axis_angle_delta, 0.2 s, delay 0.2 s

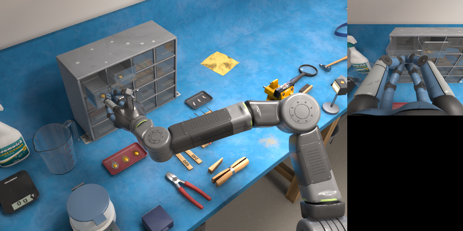R 639 -321 264, 71 -71 -5, -53 -48 -71, 2, tips 0 -8 146, 8 0 146, -1 9 146, -9 1 146. Camera 358 404 936, 8 -70 -70, -99 -12 0

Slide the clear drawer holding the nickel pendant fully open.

position: -2.5 2.5 0.0; rotation: 0.51 0.40 -0.77 0.1; gripper: 0.0; thumb: 0.0 1.7 -1.1; index: -2.5 0.1 -1.7; middle: 0.1 -2.7 -1.8; ring: 2.6 -0.1 -1.7
